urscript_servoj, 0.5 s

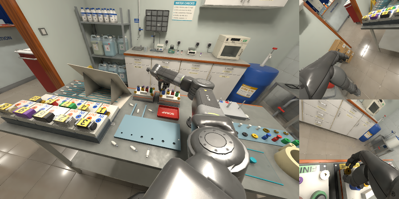R joints 74 70 -71 66 47 -89 90, 454 -675 74, -1 0 -100, -8 -100 0, 27, tips 15 26 125, 24 68 125, 6 68 125, -9 41 65, -21 39 59. L joints 69 110 -22 101 109 -95 3, 261 522 386, 0 0 -100, -100 0 0, 96, tips 15 12 123, 21 -106 124, 4 -106 125, -13 -107 122, -28 -104 102. Torso joints 286. Base. Head -48 38. Camera 71 -65 538, 50 -59 -63, -74 -67 3
servoj([1.2901, 1.2189, -1.2442, 1.1496, 0.8167, -1.5483, 1.5761]) # right
rq_move(182) # right
set_thumb([0.015, 0.026, 0.125]) # right
set_index([0.024, 0.068, 0.125]) # right
set_middle([0.006, 0.068, 0.125]) # right
set_ring([-0.009, 0.041, 0.065]) # right
set_little([-0.021, 0.039, 0.059]) # right
servoj([1.1960, 1.9128, -0.3776, 1.7562, 1.8937, -1.6650, 0.0542]) # left
rq_move(0) # left
set_thumb([0.015, 0.012, 0.123]) # left
set_index([0.021, -0.106, 0.124]) # left
set_middle([0.004, -0.106, 0.125]) # left
set_ring([-0.013, -0.107, 0.122]) # left
set_little([-0.028, -0.104, 0.102]) # left
set_torso([0.286])
set_base([0.000, 0.000, 0.0000])
set_head([-0.8406, 0.6554])

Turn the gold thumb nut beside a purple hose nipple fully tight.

servoj([1.2267, 1.3519, -1.2239, 1.3037, 0.8753, -1.3085, 1.3090]) # right
rq_move(249) # right
set_thumb([0.015, 0.034, 0.124]) # right
set_index([0.024, 0.061, 0.125]) # right
set_middle([0.006, 0.061, 0.125]) # right
set_ring([-0.010, 0.041, 0.066]) # right
set_little([-0.022, 0.039, 0.059]) # right
servoj([1.1953, 1.9127, -0.3764, 1.7566, 1.8933, -1.6651, 0.0548]) # left
set_base([0.000, 0.000, -0.0001])
